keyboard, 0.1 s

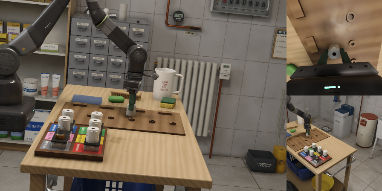R 9 547 1975, 0 100 0, -12 0 -99, 41. Base. Camera 1447, 3 24 97, 99 -10 0

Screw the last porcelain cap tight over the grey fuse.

> a2 r18 s5 q4 x11
